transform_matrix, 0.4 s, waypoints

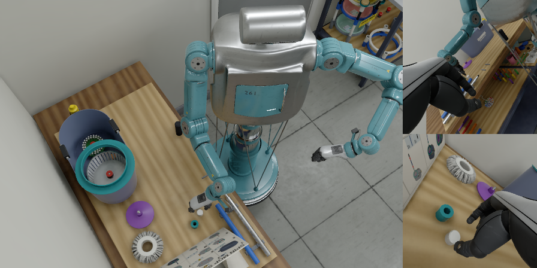R 461 -251 72, 0 0 -100, 18 -98 0, 26, tips 15 18 124, 15 76 126, 6 43 74. L 300 241 208, 1 -34 -94, -7 94 -34, 2, tips 15 -34 124, 16 -59 125, 6 -44 74. Base. Camera 979 -224 1775, -46 -1 -89, 2 100 -2
right matrix: 0.984 0.176 0.000 0.461 0.176 -0.984 -0.005 -0.251 -0.001 0.005 -1.000 0.072; gripper: 0.026; thumb: 0.015 0.018 0.124; index: 0.015 0.076 0.126; middle: 0.006 0.043 0.074
left matrix: -0.997 -0.070 0.015 0.300 -0.071 0.939 -0.336 0.241 0.010 -0.336 -0.942 0.208; gripper: 0.002; thumb: 0.015 -0.034 0.124; index: 0.016 -0.059 0.125; middle: 0.006 -0.044 0.074
base: 0.000 0.000 0.000

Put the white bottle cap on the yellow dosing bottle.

right matrix: 0.984 0.177 0.000 0.460 0.177 -0.984 -0.004 -0.251 -0.001 0.004 -1.000 0.037; gripper: 0.021; thumb: 0.015 0.023 0.124; index: 0.015 0.071 0.125
left thumb: 0.015 -0.035 0.124; index: 0.015 -0.059 0.125
